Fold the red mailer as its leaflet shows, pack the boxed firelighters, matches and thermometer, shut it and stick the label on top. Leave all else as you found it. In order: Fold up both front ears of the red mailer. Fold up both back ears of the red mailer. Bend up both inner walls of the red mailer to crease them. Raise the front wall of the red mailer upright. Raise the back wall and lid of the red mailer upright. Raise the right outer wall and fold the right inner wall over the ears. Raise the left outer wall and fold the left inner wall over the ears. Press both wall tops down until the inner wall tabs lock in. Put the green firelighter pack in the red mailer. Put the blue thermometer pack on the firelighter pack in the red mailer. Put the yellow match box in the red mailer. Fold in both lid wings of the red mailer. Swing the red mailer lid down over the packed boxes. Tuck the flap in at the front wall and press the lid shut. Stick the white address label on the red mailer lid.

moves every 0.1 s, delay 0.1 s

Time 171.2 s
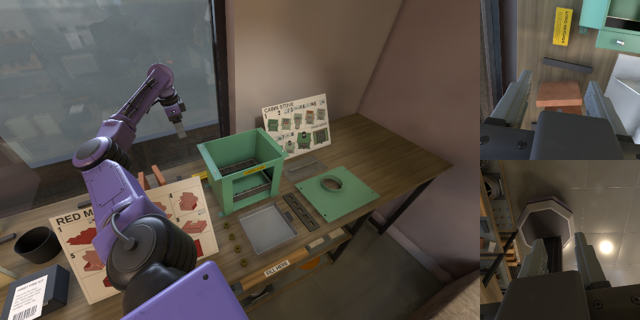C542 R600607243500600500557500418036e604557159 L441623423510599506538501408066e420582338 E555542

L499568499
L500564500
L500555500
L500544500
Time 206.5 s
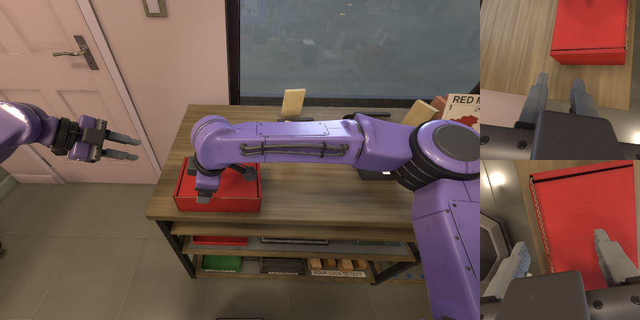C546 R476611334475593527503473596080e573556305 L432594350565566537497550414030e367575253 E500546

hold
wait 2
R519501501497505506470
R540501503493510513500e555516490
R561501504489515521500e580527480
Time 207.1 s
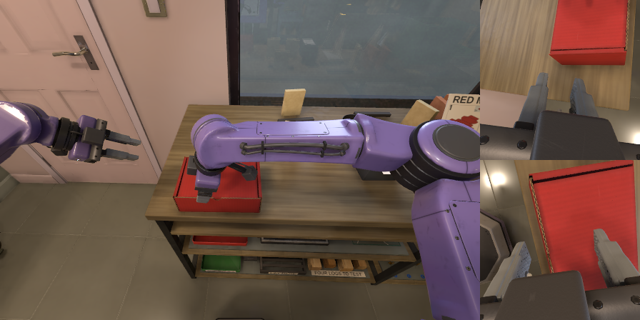C546 R477611334474593527504473596065e574556305 L432594350565566537497550414030e368575253 E500546

R572501505487518525500e590533467
R578502505485519526500e592537453
R580502505484520527500
R582503504484521528500
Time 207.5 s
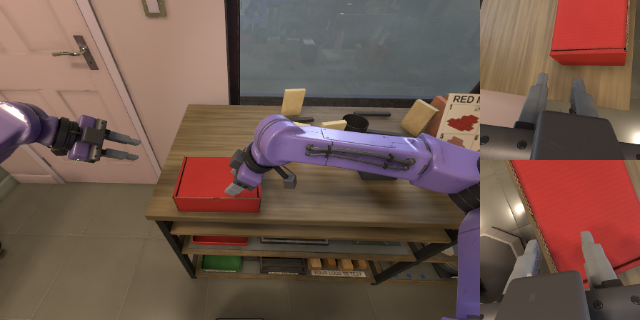C546 R498611336455587522528490596050e602566296 L432594350565566537497550414030e367575253 E500546

R583502505484521528500
R584503505484521528500
R584502505484521528500
R583502505484521528500
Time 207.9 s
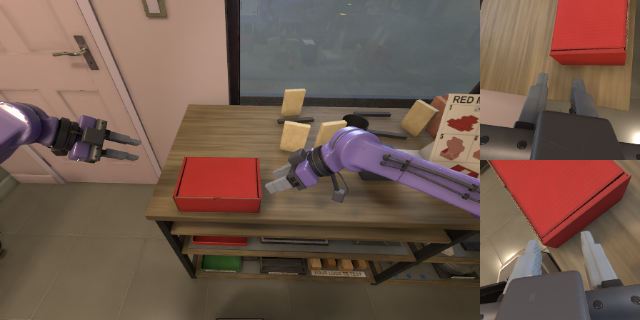C546 R529612337432570520549524584050e628577265 L432594350565566537497550414030e367575253 E500546

R583502505485521529500
R583502506485521529500
R583502506485522528500
R583502506484521528500
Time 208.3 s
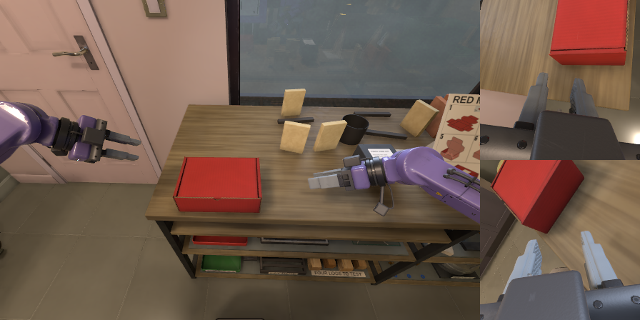C546 R557613339418549528555555564050e634578244 L432594350565566537497550414030e367575253 E500546

R582502505484521528500
R582502505484521529500
R582501505485521529500
R582501506485521529500
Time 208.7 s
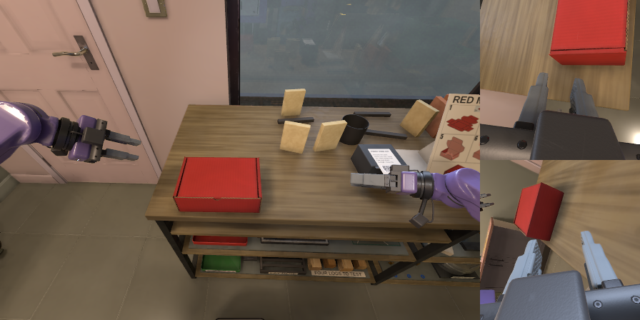C546 R585614341414528542545581538050e634578235 L432594350565566537497550414030e367575253 E500546

R581501505485521528500
R579502505485520527500
R575502505486519526500
R569501505487518524500
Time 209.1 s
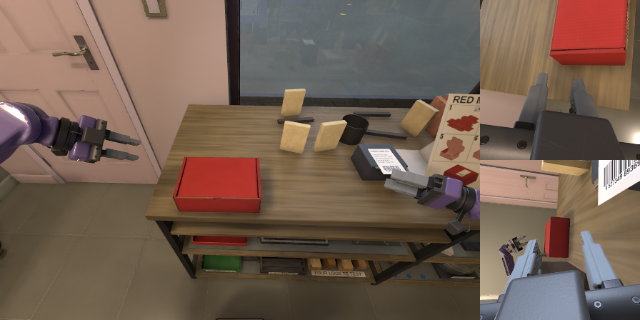C546 R612614342420510559522597514050e634579234 L432594350565566537497550414030e367575253 E500546

R560501505489516521500
R540501503492511514500
R520500502
R505500501
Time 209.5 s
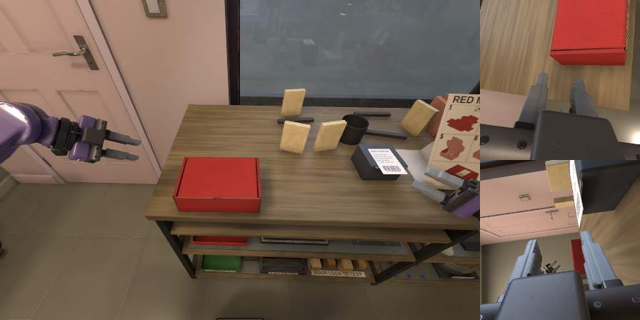C546 R630615343429501571502600501050e634580236 L432594350565566537497550414030e367575253 E500546

hold
hold
hold
hold
hold
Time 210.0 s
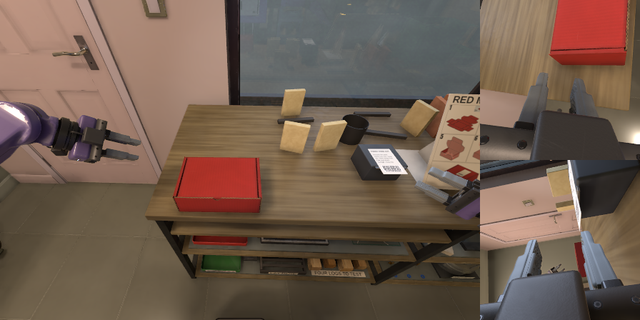C546 R631615343430500572500600500050e634580236 L432594350565566537497550414030e367575253 E500546

R499499500
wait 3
R494511505500500500496
R489521511
R481525519500500501496
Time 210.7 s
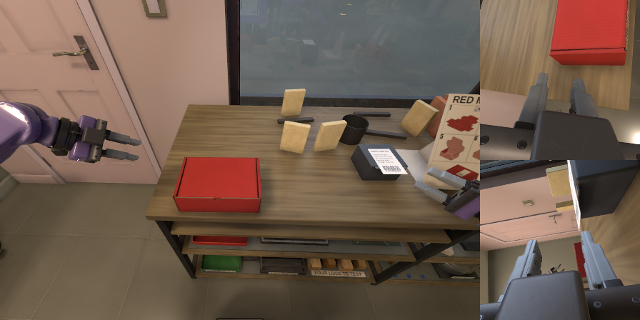C546 R630617345430500572500600500046e634580238 L432594350565566537497550414030e367575253 E500546

R477521524500501500496
R476512524
R480505521500501500496
R487501513
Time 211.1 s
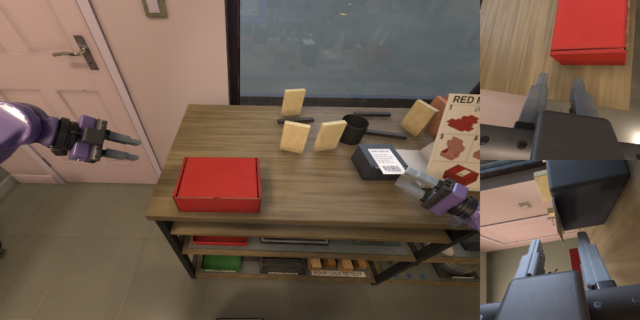C546 R622622352431500572500600500038e634581244 L432594350565566537497550414030e367575253 E500546

R494500507500500500496
hold
R500500500500500500496
hold
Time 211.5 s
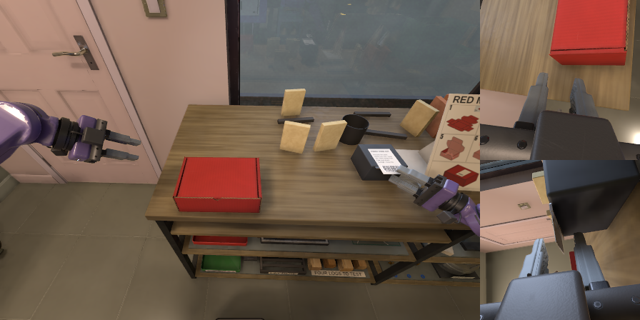C546 R621622354431500572500600500030e633582246 L432594350565566537497550414030e367575253 E500546

R500500500500500500496
hold
R500500500500500500496
hold
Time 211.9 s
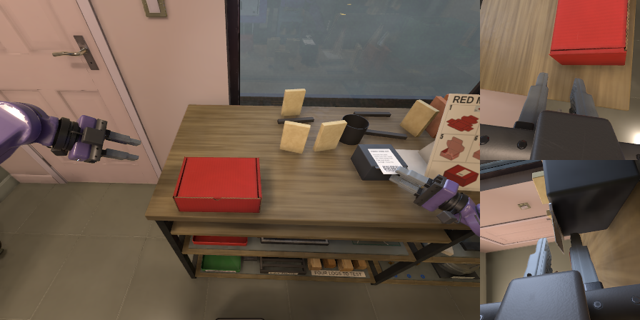C546 R621623354431500572500600500022e633582246 L432594350565566537497550414030e367575253 E500546

R500499499500500500496
hold
R500499500500500500496
hold
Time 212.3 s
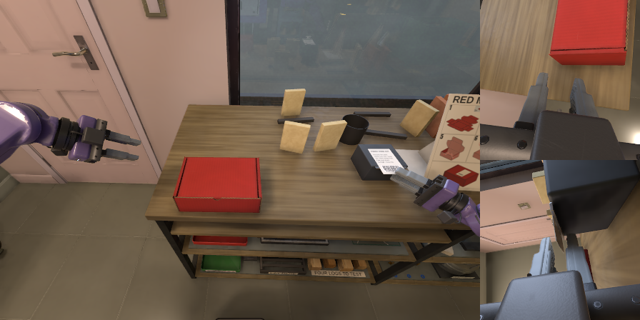C546 R621622354431500572500600500014e633582245 L432594350565566537497550414030e367575253 E500546

R500500500500500500496
hold
R500500500500500500497
hold
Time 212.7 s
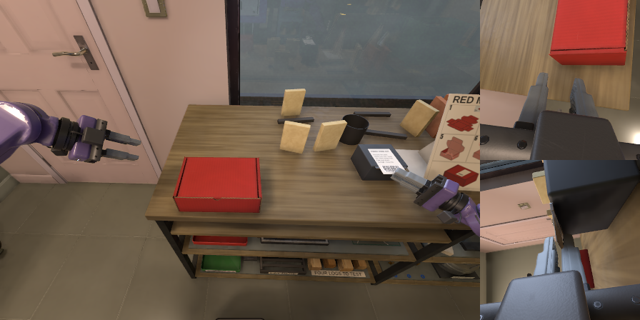C546 R621622354431500572500600500003e633582245 L432594350565566537497550414030e367575253 E500546

R500500500500500500497
hold
hold
R502486498
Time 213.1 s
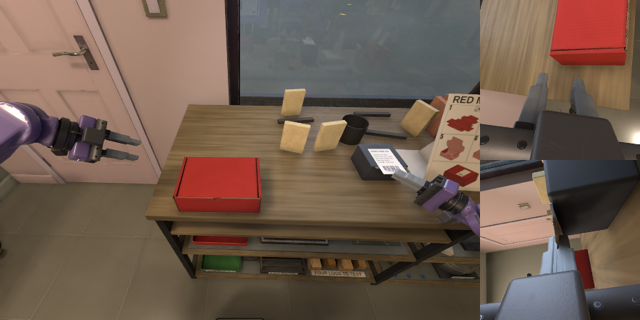C546 R621622354431500572500600500000e633582246 L432594350565566537497550414030e367575253 E500546

R505471495
R512452488
R517443481
R515455484
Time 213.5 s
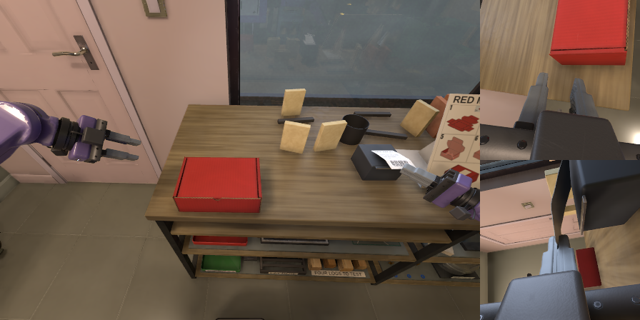C546 R623612352431500572500600500000e634580241 L432594350565566536497550414030e367575253 E500546

hold
R503493497
hold
hold
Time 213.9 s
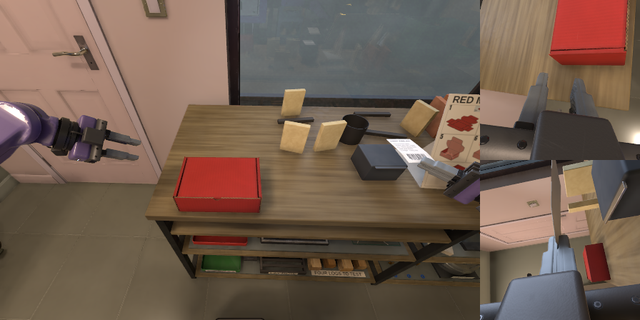C546 R626604349431500572500600500000e634579234 L432594350565566536497550414030e367575253 E500546

hold
B496500504
B485500514
B469499528
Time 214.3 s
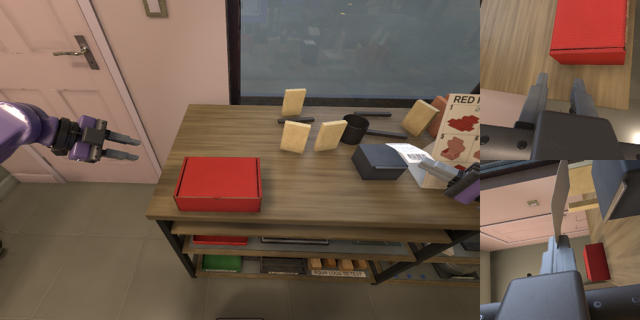C546 R626604348431500572500600500000e634579233 L432595350565567536497550413030e367575252 E500546

R498497497 B455498542
L498497494 B445498550
R498498499 L498498496 B441497552
R500500501 B443497551
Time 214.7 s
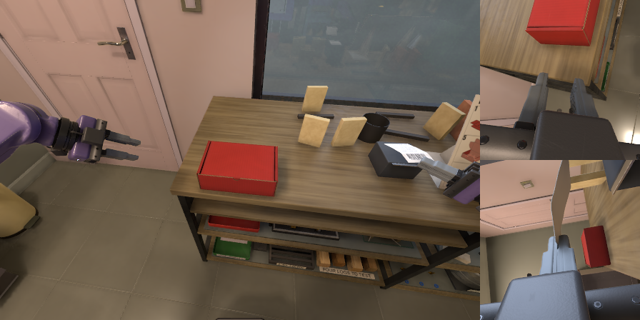C546 R626603349431500572500600500000e635579235 L432594350565566537497550414030e368575253 E500546

B451498545
B463499532
R502502501 L501501503 B479499518
L502502504
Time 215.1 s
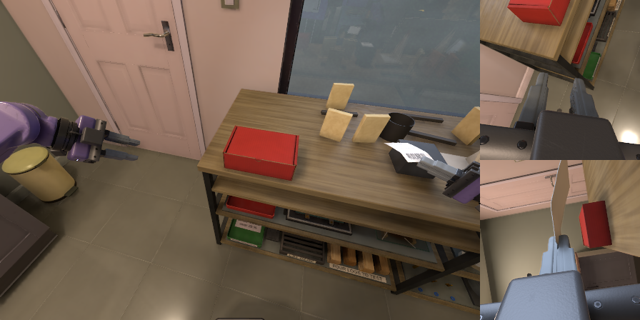C545 R626603349431500572500600501000e634580236 L432594350565566537497551414030e367576254 E500546

R502503502
L502502504499500500500
hold
hold
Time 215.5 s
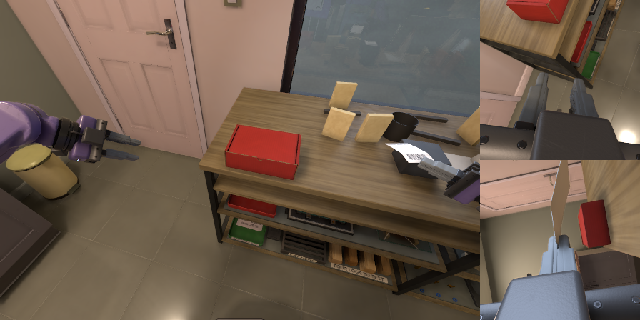C546 R626604348431500572500600500000e634579234 L432594350565566536497550413030e367575253 E500546

hold
hold
hold
hold
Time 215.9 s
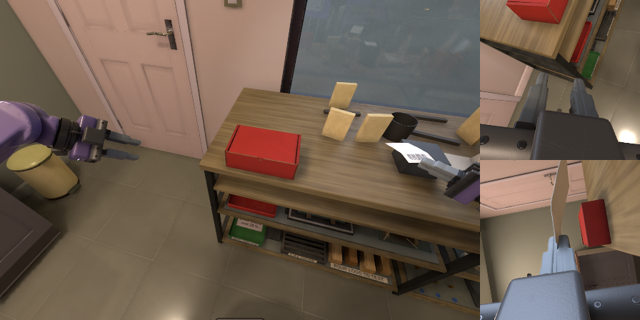C546 R626604348431500572500600500000e634579234 L432594350565566536497550413030e367575253 E500546

hold
R497481501496502500500
R491465503492504501500
R470460510489507502500
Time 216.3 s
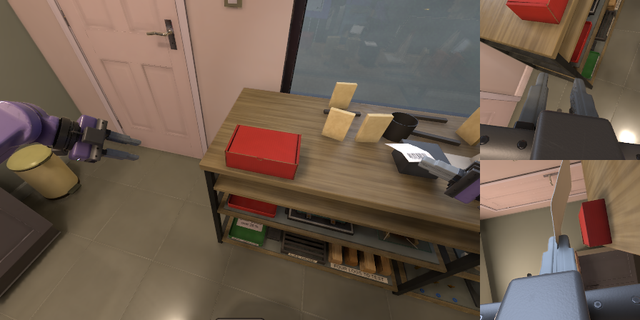C546 R625599349432502573499600496000e634579232 L432594350565566536497550413030e367575253 E500546

R447471516487509502500
R428485522485509502500
R421496525484510502500
R422501525485509501500
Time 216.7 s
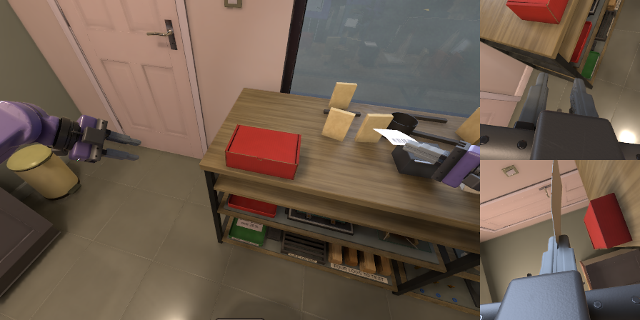C546 R605592356439514578496598480000e634578229 L432594350565566536497550413030e367575253 E500546

R425503523486509501500
R433502520488508501500
R441502518489507502500
R449501516491506502500
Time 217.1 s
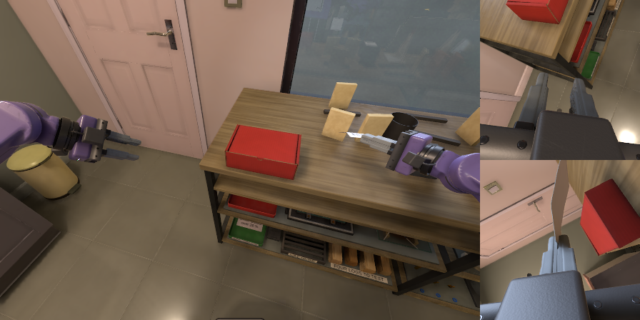C546 R582593363447525581492594466000e634576238 L432594350565566536497550413030e367575253 E500546

R450501516492505502500
R442502519
R431502523497503501500e488519555
R422503526e482525563
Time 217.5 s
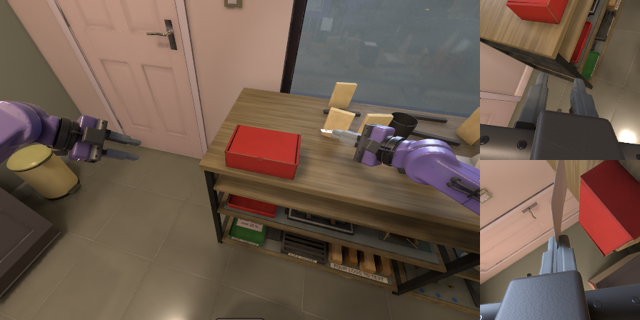C546 R563594369449530581490591459000e632579252 L432594350565566536497550414030e367575253 E500546

R420503527e472531569
R421503526e466531566
R427506524e461530560
R442513518e465526545
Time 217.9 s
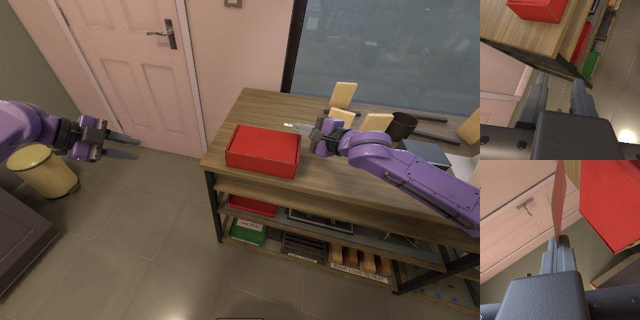C546 R536595378450530581489591459000e622589274 L432594350565566536497550414030e367575253 E500546

R460520513e474520529
R479518507
hold
hold
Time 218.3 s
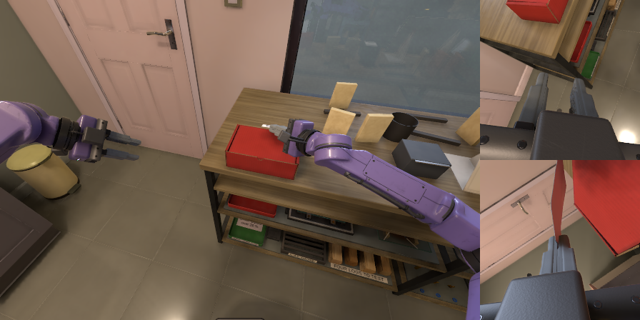C546 R526600381450530581488591459000e616594282 L432594350565566536497550413030e367575253 E500546

hold
hold
hold
hold
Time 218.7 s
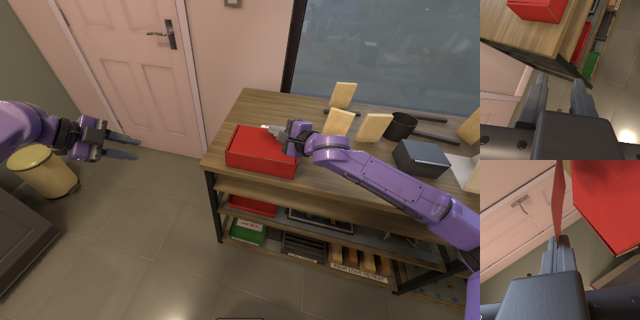C546 R526600381450530581489591459000e616595282 L432594350565566536497550414030e367575253 E500546

R501500500
hold
R501500500
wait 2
R500501500
R500508500
R500516499
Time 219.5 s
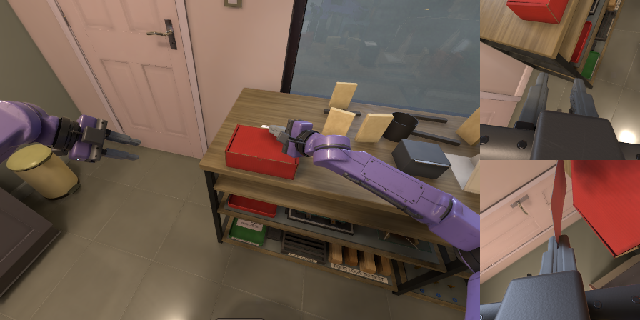C546 R526600381451530581489591459000e616595282 L432594350565566536497550414030e367575253 E500546

R499522495
R498524491e500517492
R497524488e499522490
R496524488e498523490
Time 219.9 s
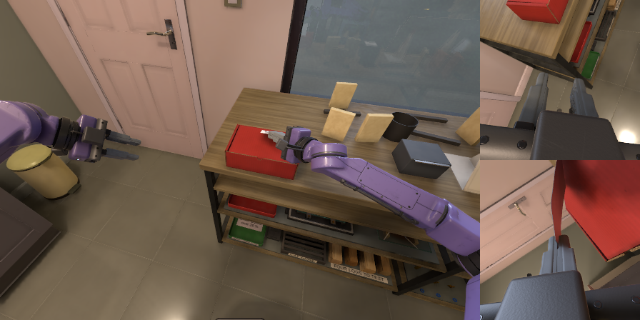C546 R526607380451530581489591459000e616600279 L432594350565566536497550413030e367575253 E500546

R497524490e498522490
R498521493500500500513e497521491
R499515495e497515493
hold
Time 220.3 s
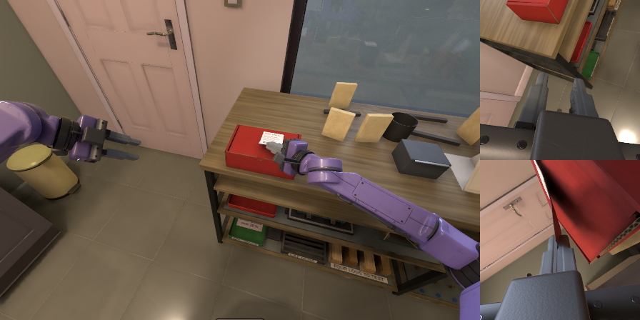C546 R525615376450531581489591459013e615606276 L432594350565566536497550413030e367575253 E500546

hold
R499501497
R497498487
R494495476499499499500
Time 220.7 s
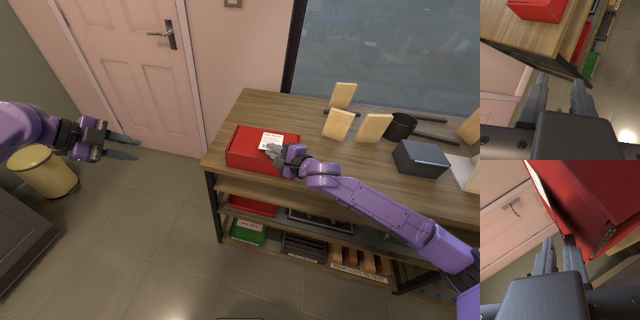C546 R524616376450531581489591459013e615608276 L432594350565566536497550413030e367575253 E500546

R494487477492497496500
R495482487485495491500
R496489507481493482500
R495502522482492473500e475471543
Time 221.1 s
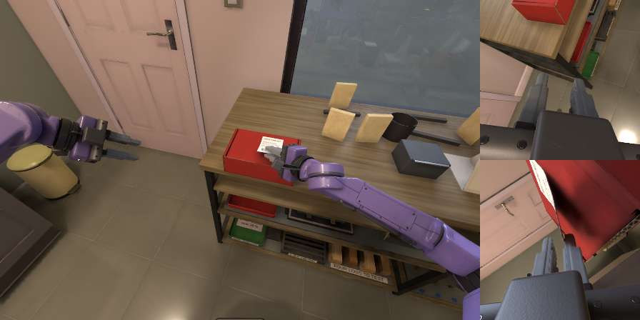C546 R523612370450541576495587450013e616600279 L432594350565566536497550414030e367575254 E500546

R494512533485491467500e461476549
R494515534487492467500e456480546
R496517525491494476500
R498518513
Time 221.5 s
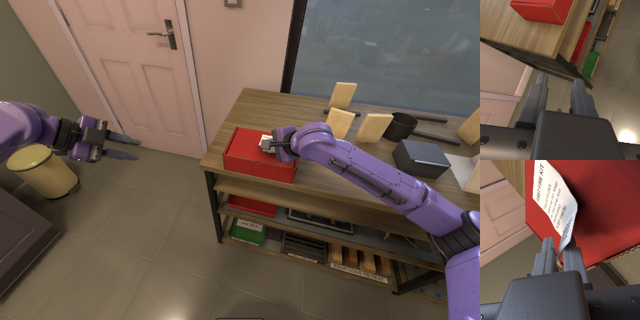C546 R521615380463569562529572437013e603593294 L432594350565566536497550413030e367575253 E500546

R500515503
R501509500
R500498501
R501492504
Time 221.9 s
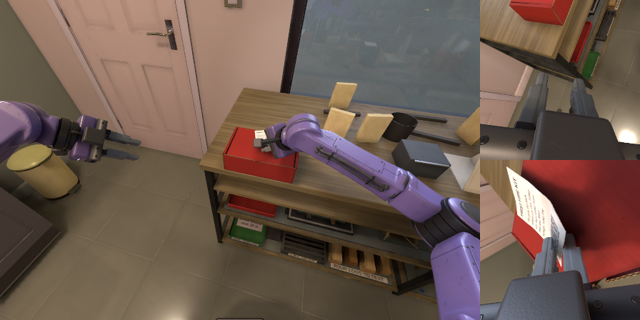C546 R520619382467573560535568436013e601593295 L432594350565566536497550414030e367575254 E500546

R505489518
R509491532500500500500e487496509
R509501530e487501508
R505511519e491506504
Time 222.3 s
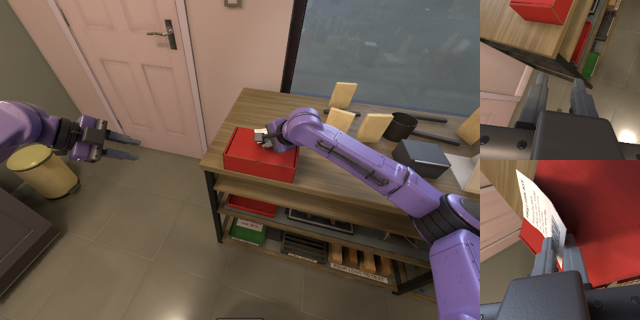C546 R522616388467573560535568436013e598591298 L432594350565566536497550414030e367575253 E500546

R502512506
hold
R501498499
R502492503
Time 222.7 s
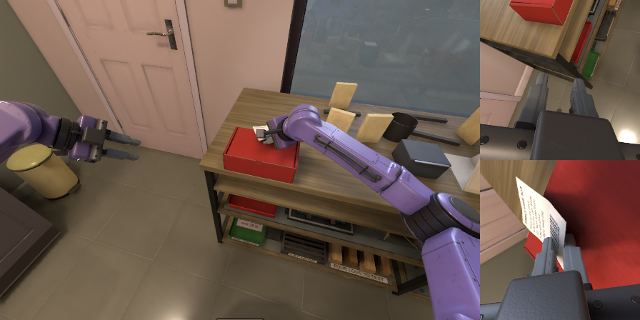C546 R523619391467573560535568436013e598593298 L432594350565566536497550414030e367575253 E500546

R506489518
R509490532e482495511
R508501530
R504510519
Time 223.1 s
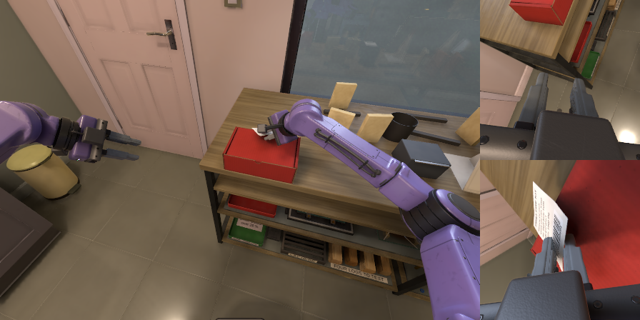C546 R525616397467573560535568436013e593591300 L432594350565566536497550414030e367575253 E500546

R502513506
R501507501
R501498499
R502492499
